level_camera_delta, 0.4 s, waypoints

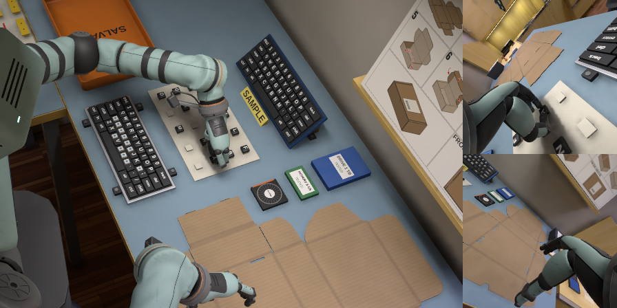R 61 1190 570, 0 100 0, 97 0 26, 81, tips 13 -10 103, 18 89 104, 3 90 105. L 63 1382 1008, 1 100 0, -43 0 90, 6, tips 15 -25 90, 15 -51 91, 5 -36 61. Base. Camera 1393, 6 80 60, 100 -7 0

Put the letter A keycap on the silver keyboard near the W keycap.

R500500500 L499496500500500500496t500499499i500503499m501500498 B500500500
